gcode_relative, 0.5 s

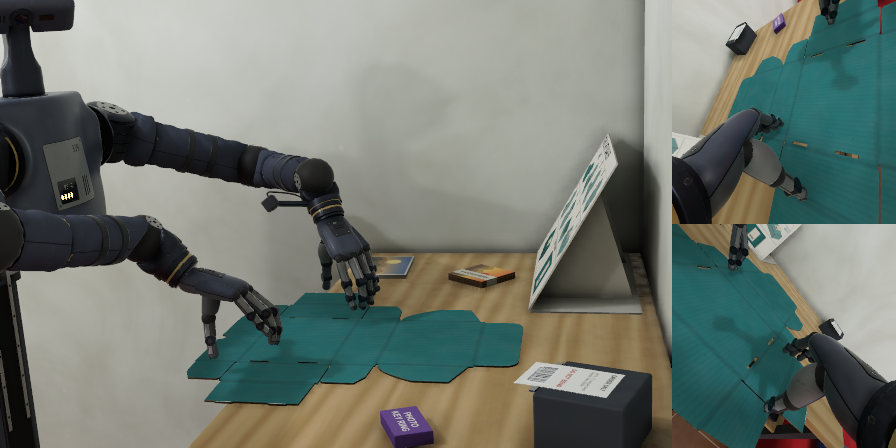R 475 -153 49, 21 -7 -98, 96 23 19, 84, tips 15 0 126, 21 97 127, 4 100 125, -12 98 122, -28 98 106. L 564 124 46, -1 9 -100, -66 74 7, 96, tips 15 12 123, 21 -104 125, 4 -106 125, -13 -107 122, -28 -104 102. Base. Camera 975 -1390 510, -26 94 -21, 97 25 -6

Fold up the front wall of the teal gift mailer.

T1 G91 G1 X-77.4 Y70.0 Z-11.3 A9.8 B-20.0 C-7.8 S72.2
T1 M100 (thumb) 0.1 3.5 -0.7
T1 M100 (index) 0.0 -7.6 -0.7
T1 M100 (middle) 0.0 -9.8 0.0
T1 M100 (ring) 0.0 -6.8 -0.1
T1 M100 (little) 1.1 -7.2 3.2
T2 G91 G1 X11.1 Y-82.5 Z-12.7 A-5.4 B-0.9 C-24.1 S96.0
